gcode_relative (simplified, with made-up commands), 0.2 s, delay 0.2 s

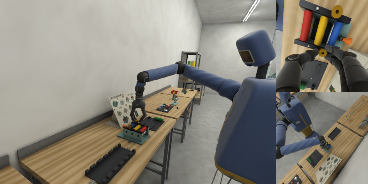R 760 28 980, 0 0 -100, 92 38 0, 16, tips 0 -21 176, 15 18 178, -15 18 178. Base. Camera 124 909 1455, 58 -79 -21, -80 -60 5

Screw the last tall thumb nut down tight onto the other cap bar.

G91 G1 X0.6 Y-0.7 Z-0.3 A0.0 B0.0 C19.7 S28.6
M100 (thumb) 0.0 -4.6 0.2
M100 (index) 0.0 5.6 0.1
M100 (middle) 0.0 5.1 0.1
